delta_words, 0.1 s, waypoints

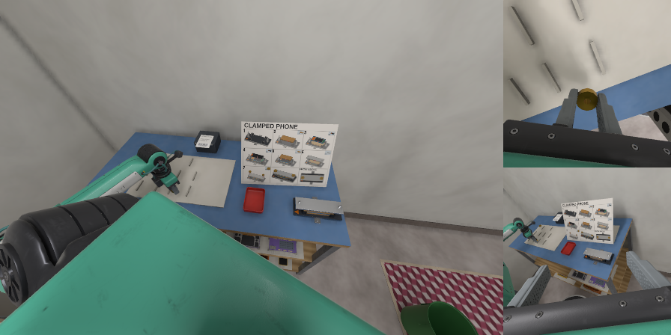R 514 187 5, -46 45 77, 89 18 42, 110. L -342 626 400, 0 100 0, 75 0 -66, 27. Base. Head 30 50. Camera 1560, 0 77 64, 100 0 0

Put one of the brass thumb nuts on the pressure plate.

R tipaway 0 L right 37 up 2 near 4 ccw 6 close 15 B500499500
